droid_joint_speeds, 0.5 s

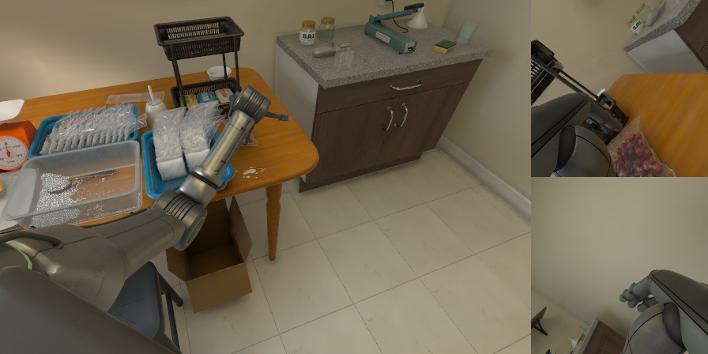R joints -1 46 103 -24 -11 160, 664 -513 169, 81 58 5, 58 -81 4, 114, tips 18 -13 147, 25 124 148, 5 125 149, -15 125 145, -33 123 122. L joints 39 19 82 -17 -79 26, 819 427 76, 15 31 -94, -87 -41 -28, 105, tips 18 8 148, 25 -111 152, 4 -119 149, -15 -115 147, -35 -117 126. Torso joints 640. Camera 129 33 622, 64 30 -71, 42 -91 0

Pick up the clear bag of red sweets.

[0.00, 0.00, 0.00, 0.00, 0.00, 0.00, 0.00, 0.000, 0.000, 0.000, 0.000, 0.000, 0.000, 0.000, 0.000, 0.000, 0.000, 0.000, 0.000, 0.000, 0.000, 0.000, -0.01, 0.00, 0.04, 0.00, -0.02, -0.01, 0.03, 0.000, 0.000, 0.000, 0.000, -0.003, -0.001, 0.000, 0.000, 0.000, -0.001, -0.005, -0.002, 0.001, -0.002, -0.001, 0.000]
